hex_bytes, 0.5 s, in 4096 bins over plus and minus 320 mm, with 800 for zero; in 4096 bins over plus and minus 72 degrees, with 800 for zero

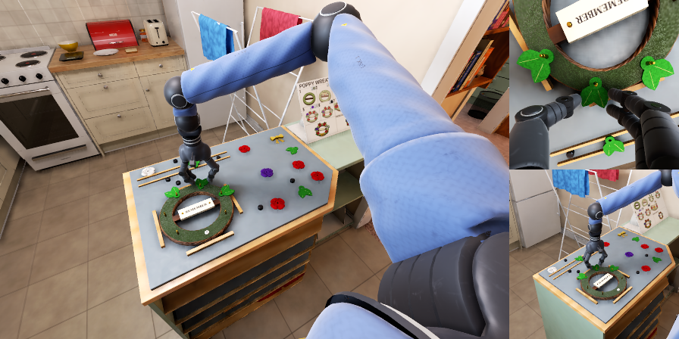R -214 622 625, -1 100 2, -100 0 -5, 44, tips 0 -33 177, 15 33 178, -15 33 178. Base. Camera 682, 0 68 73, 100 0 0

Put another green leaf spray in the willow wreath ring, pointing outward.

6F38737B67F87FA728A28800800800800800800800800800800800800
